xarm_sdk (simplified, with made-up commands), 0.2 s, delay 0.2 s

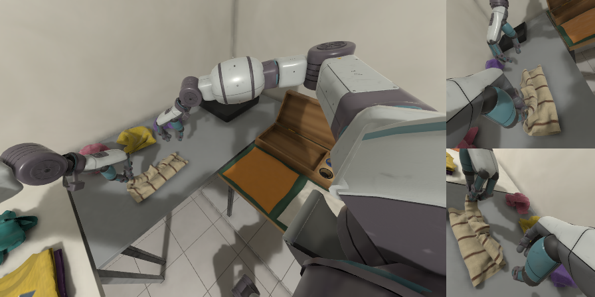R 709 -248 922, 0 0 -100, 77 64 0, 34, tips 21 31 153, 30 85 155, 6 85 154. L 664 -7 906, 1 0 -100, -37 93 0, 0, tips 21 -48 153, 30 -62 155, 7 -58 153. Base. Head -45 48. Camera 185 -55 1409, 47 -47 -74, -71 -71 0
right.set_servo_cartesian([709.3, -248.1, 922.2, 179.8, 0.1, 130.0])
right.set_gripper_position(242)
right.move_thumb(21.2, 30.9, 152.9)
right.move_index(29.9, 85.1, 154.6)
right.move_middle(5.7, 85.2, 154.3)
left.set_servo_cartesian([664.3, -7.0, 906.2, -179.7, 0.4, -158.2])
left.set_gripper_position(0)
left.move_thumb(21.3, -48.5, 153.0)
left.move_index(30.5, -61.7, 154.7)
left.move_middle(6.9, -58.1, 153.3)
base.move(0.0, 0.0, 0.0)
head.move(-44.9, 48.1)

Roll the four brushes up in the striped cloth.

right.set_servo_cartesian([714.4, -231.4, 917.1, 179.8, 0.1, 139.3])
right.set_gripper_position(270)
right.move_thumb(21.2, 28.9, 152.9)
right.move_index(29.9, 87.1, 154.6)
right.move_middle(5.7, 87.2, 154.3)
left.set_servo_cartesian([664.3, -7.1, 906.3, -179.7, 0.4, -158.2])
left.move_thumb(25.5, -83.3, 136.7)
left.move_index(28.0, -37.1, 142.6)
left.move_middle(7.0, -48.8, 147.6)
base.move(-0.1, 0.0, 0.0)
